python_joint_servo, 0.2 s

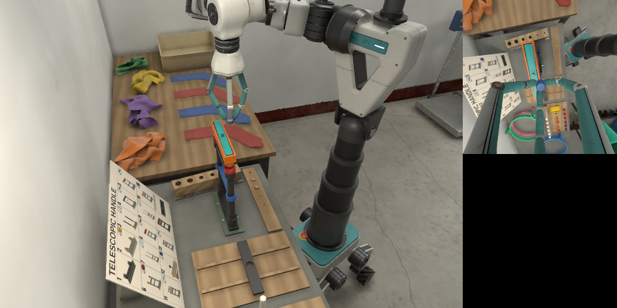R joints 100 49 -78 129 107 -101 -36, 440 -148 429, 0 0 -100, -46 89 0, 16, tips 0 -13 199, 14 8 199, -12 7 199. Torso joints 447. Base. Camera 895 470 951, -45 -61 -65, -79 61 -2
arm.servo_j([1.739, 0.864, -1.365, 2.256, 1.861, -1.759, -0.622])
arm.gripper.move(0.016)
arm.move_thumb(0.000, -0.013, 0.199)
arm.move_index(0.014, 0.008, 0.199)
arm.move_middle(-0.012, 0.007, 0.199)
torso.move(0.447)
base.move(0.000, 0.000, 0.000)

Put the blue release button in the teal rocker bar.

arm.servo_j([1.733, 0.884, -1.363, 2.218, 1.847, -1.777, -0.680])
arm.gripper.move(0.001)
arm.move_thumb(0.000, -0.010, 0.198)
arm.move_index(0.003, 0.004, 0.196)
arm.move_middle(-0.003, 0.006, 0.196)
